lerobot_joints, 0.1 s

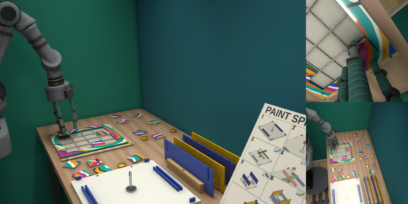R joints -68 62 14 138 -8 26 90, 388 175 47, 10 0 -100, -100 -1 -10, 57. Torso joints 682. Base. Camera 138 -1195 522, 42 87 -27, 89 -45 -5
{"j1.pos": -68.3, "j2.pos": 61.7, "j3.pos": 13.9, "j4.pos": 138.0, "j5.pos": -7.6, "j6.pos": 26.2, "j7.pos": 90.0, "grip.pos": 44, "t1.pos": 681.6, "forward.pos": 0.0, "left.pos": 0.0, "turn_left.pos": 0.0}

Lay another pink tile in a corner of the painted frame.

{"j1.pos": -68.4, "j2.pos": 61.8, "j3.pos": 14.4, "j4.pos": 138.1, "j5.pos": -7.3, "j6.pos": 25.7, "j7.pos": 90.9, "grip.pos": 43, "t1.pos": 681.7, "forward.pos": -0.1, "left.pos": -0.1, "turn_left.pos": 0.0}
